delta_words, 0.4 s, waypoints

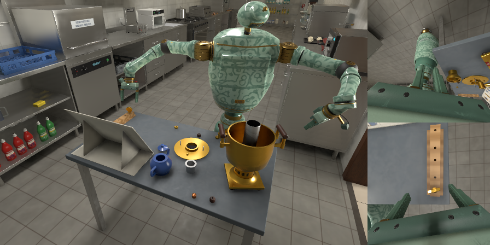R -374 656 1362, -8 94 -34, -97 1 24, 96. L 629 582 915, -24 86 45, -88 1 -48, 21. Base. Camera 788, 0 52 85, 100 0 0

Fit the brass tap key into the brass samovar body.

R left 12 down 21 away 14 tipaway 1 cw 3 L right 0 B500500500
